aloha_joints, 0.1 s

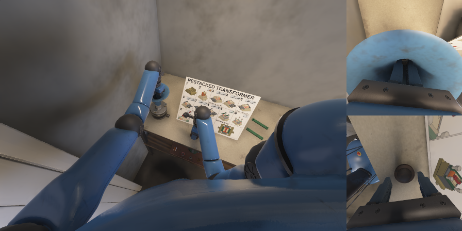R joints 8 -5 116 0 -111 125, 392 -260 46, 1 0 -100, 73 -68 0, 67. L joints -28 55 44 0 -99 159, 638 -84 161, 0 1 -100, -76 -65 0, 14. Torso joints 706. Base. Head -17 57. Camera 94 -20 799, 52 -16 -84, -30 -96 0
[-0.494, 0.954, 0.775, -0.006, -1.734, 2.777, 0.15, 0.144, -0.084, 2.033, 0.003, -1.946, 2.178, 0.71, 0.706, 0.000, 0.000, 0.000, -0.301, 0.999]

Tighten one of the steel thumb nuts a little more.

[-0.491, 0.944, 0.781, 0.001, -1.726, 2.260, 0.32, 0.144, -0.084, 2.034, 0.003, -1.947, 2.178, 0.71, 0.706, 0.000, 0.000, 0.000, -0.300, 0.999]
